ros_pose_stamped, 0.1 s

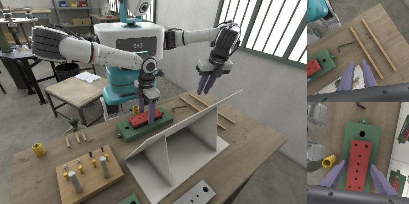R 342 -43 60, 0 1 -100, 99 13 0, 76. L 405 218 168, -25 7 -97, 27 96 0, 23. Base. Camera 854 -282 539, -72 39 -58, 45 89 4
right_pose: {position: {x: 0.3423, y: -0.0425, z: 0.0596}, orientation: {x: -0.661, y: -0.750, z: -0.002, w: 0.004}}
right_gripper: {position: 0.0759}
left_pose: {position: {x: 0.4048, y: 0.2185, z: 0.1684}, orientation: {x: -0.137, y: -0.982, z: -0.018, w: 0.128}}
left_gripper: {position: 0.0226}
base: {forward: 0.0000, left: 0.0000, turn_left: 0.000}

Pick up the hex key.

right_pose: {position: {x: 0.3421, y: -0.0426, z: 0.0626}, orientation: {x: -0.658, y: -0.753, z: -0.002, w: 0.004}}
left_pose: {position: {x: 0.4048, y: 0.2185, z: 0.1687}, orientation: {x: -0.138, y: -0.982, z: -0.018, w: 0.128}}
